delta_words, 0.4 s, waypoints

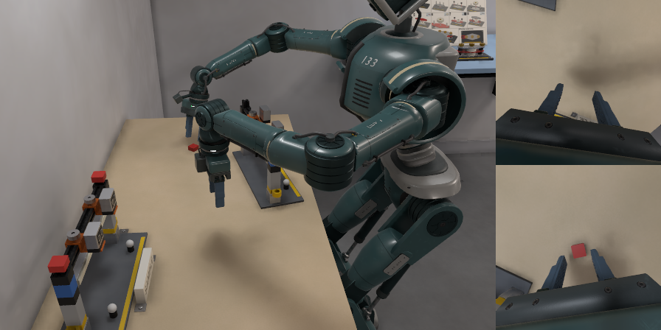R -193 684 1366, -15 97 -21, -80 0 60, 46. L -81 595 872, 0 100 -1, 28 0 -96, 56. Base. Camera 734, -1 51 86, 100 1 0

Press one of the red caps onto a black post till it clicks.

R left 6 down 33 near 7 tipaway 0 L right 0 B500500500
